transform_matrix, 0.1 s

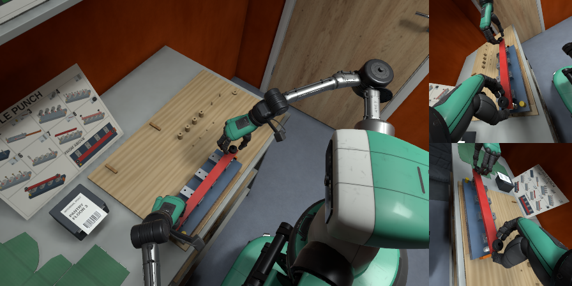R 422 -142 966, 1 0 -100, 67 74 0, 34, tips 15 23 124, 24 71 125, 6 72 125, -10 40 66, -21 38 58. L 426 167 967, 1 0 -100, -31 95 -1, 34, tips 15 -22 125, 24 -71 125, 6 -71 125, -10 -40 65, -21 -39 59. Base. Camera 228 393 1813, 25 -50 -83, -83 -55 8
right matrix: -0.743 0.670 0.008 0.422 0.670 0.743 -0.003 -0.142 -0.008 0.003 -1.000 0.966; gripper: 0.034; thumb: 0.015 0.023 0.124; index: 0.024 0.071 0.125; middle: 0.006 0.072 0.125; ring: -0.010 0.040 0.066; little: -0.021 0.038 0.058
left matrix: -0.950 -0.312 0.005 0.426 -0.312 0.950 -0.004 0.167 -0.004 -0.005 -1.000 0.967; gripper: 0.034; thumb: 0.015 -0.022 0.125; index: 0.024 -0.071 0.125; middle: 0.006 -0.071 0.125; ring: -0.010 -0.040 0.065; little: -0.021 -0.039 0.059
base: 0.000 0.000 0.000

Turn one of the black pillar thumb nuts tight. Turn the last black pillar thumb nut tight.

right matrix: -0.951 0.310 0.004 0.424 0.310 0.951 0.005 -0.141 -0.002 0.006 -1.000 0.966; gripper: 0.033; little: -0.021 0.038 0.059
left matrix: -0.741 -0.672 0.006 0.426 -0.672 0.741 -0.001 0.166 -0.004 -0.005 -1.000 0.967; ring: -0.010 -0.040 0.066
